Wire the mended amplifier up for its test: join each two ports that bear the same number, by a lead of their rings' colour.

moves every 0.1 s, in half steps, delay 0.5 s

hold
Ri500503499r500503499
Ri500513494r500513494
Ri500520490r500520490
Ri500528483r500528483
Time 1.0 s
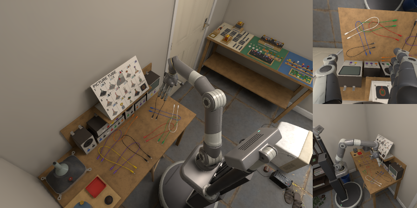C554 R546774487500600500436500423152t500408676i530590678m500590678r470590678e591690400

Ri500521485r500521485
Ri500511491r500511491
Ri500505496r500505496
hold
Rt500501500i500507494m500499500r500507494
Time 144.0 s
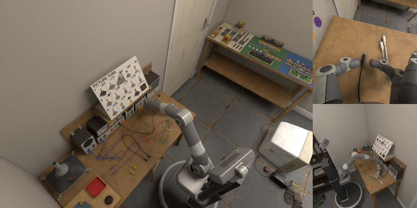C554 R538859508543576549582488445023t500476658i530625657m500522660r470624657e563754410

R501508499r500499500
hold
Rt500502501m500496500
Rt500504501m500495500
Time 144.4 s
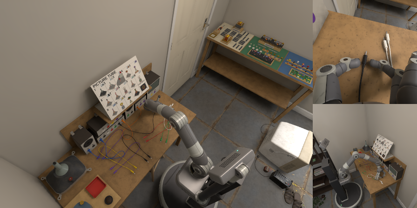C554 R538863509543576549582489444022t500476658i530625657m500522660r470625657e555757407

Rm500495500
Rt500504501m500495500
Rm500495500
Rt500503500m500495500
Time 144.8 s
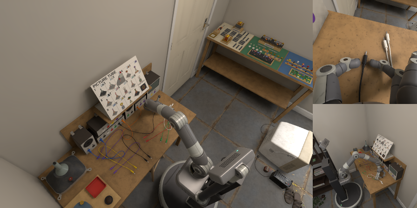C554 R538863509543576549582489444022t500476657i530625657m500522660r470624657e555758407

Rt500503500m500495500
Rt500504500m500495500
Rt500504500m500499499
Rt500506497i500498502m500488493r500499501
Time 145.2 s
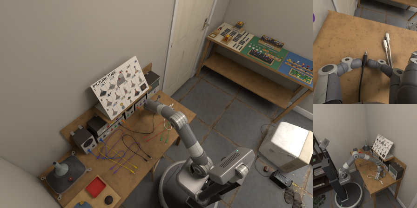C554 R538863509544576548582488444012t500480658i530625657m500516660r470624658e555758407

Rt500515491i500495504m500474482r500496503
Rt500521485i500491507m500465471r500492507
Rt500522485i500492506m500465471r500489509
Ri500492506m500464470r500488509
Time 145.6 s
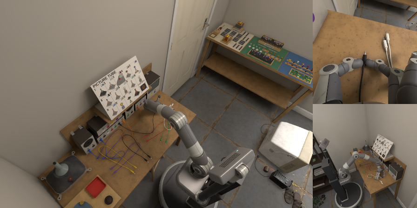C554 R538864509544576548582488444005t500483658i530625657m500511661r470624658e555758407

Rt500523484i500492505
Ri500492505r500489509
Ri500492505m500463470r500490508
Ri500492505
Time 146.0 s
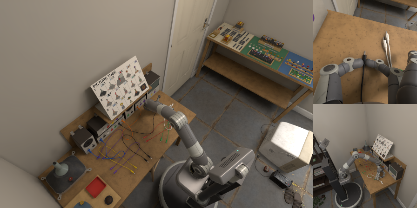C554 R538863509544576548582488444004t500484658i530618662m500511661r470622659e555758407

Ri500511493m500463469r500506495
Ri500519486r500509492
Ri500519485r500510490
Ri500511491r500503497
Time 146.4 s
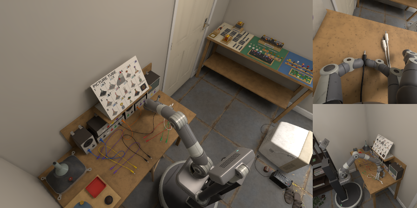C554 R538863509545576547582486444004t500484658i530609669m500511661r470618663e555758408

Rr500499501
Rr500499501
Rr500499501
hold
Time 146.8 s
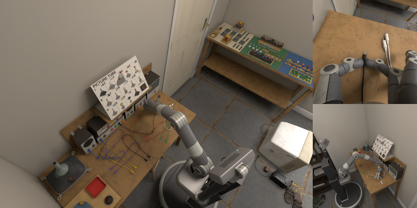C554 R538863509544576548582487444003t500484658i530619662m500511662r470624657e555758408

hold
hold
R500496500
R499482499
R488454492500492500500
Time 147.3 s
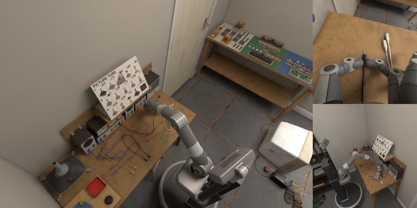C554 R538863509544576549582488444003t500484658i530627655m500511662r470625656e555758407

R475436482499480499500
R459444470497466494500
R444462462498454491500
R433478456498450491500
R431486455499450490500
R428492454499448490500
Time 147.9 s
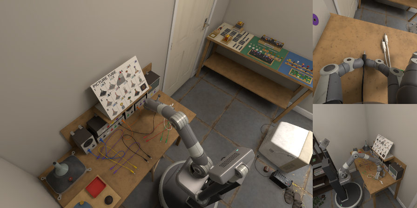C554 R538861509543576549583488445003t500484658i530626655m500511662r470624658e557755405

R428494454500448492500
R431496455500448492500e518482478
R430498453502448490500e516484482
R430500456503450492500
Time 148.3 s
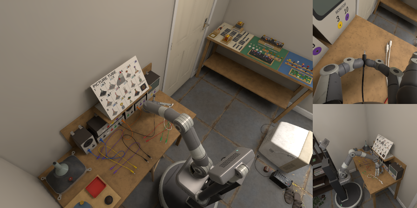C554 R527850502531575559594484471003t500484658i530626655m500511662r470624658e561747396

R428502454503450492500
R430506456505448493500
R431510460505450493500
R433520472505454493500
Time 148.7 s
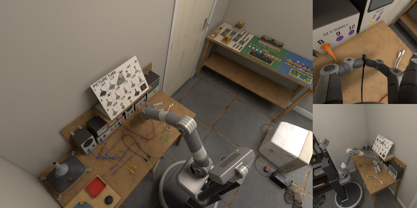C554 R509848491509573567596475515003t500484658i530626655m500511662r470624658e564742389

R437528485504462496500
R457524501504476499500
R480518510
R493510510499498501500
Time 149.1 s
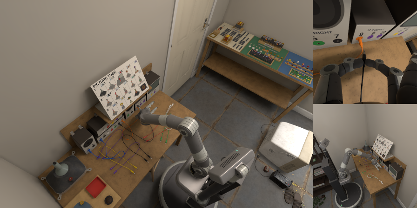C554 R493848480487571569581468549003t500484658i530626655m500511662r470624658e565740385

hold
hold
hold
hold
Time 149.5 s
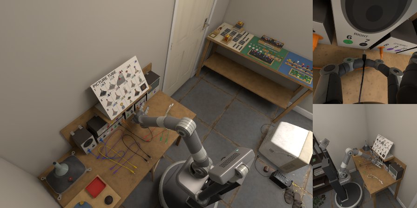C554 R479853476471570565563462568003t500484658i530626656m500511662r470624658e562742386

hold
R498498504500498500500
R494498508
R493500510500498500500
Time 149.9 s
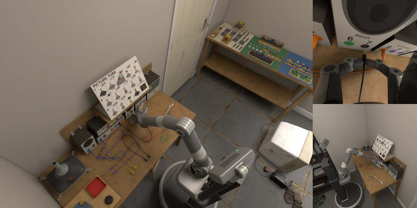C554 R478855477470570565562463569003t500484658i530626655m500511662r470624658e561743387

R494500508499498499500
R493498507
R493498507500498500500
R491500505
R494500505
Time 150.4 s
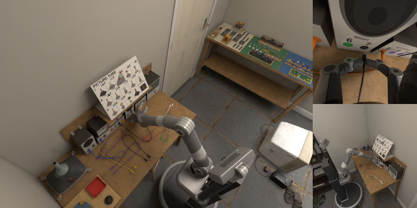C554 R478854479469570564561463570003t500484658i530626655m500511662r470624658e561743388

hold
hold
hold
R494498505
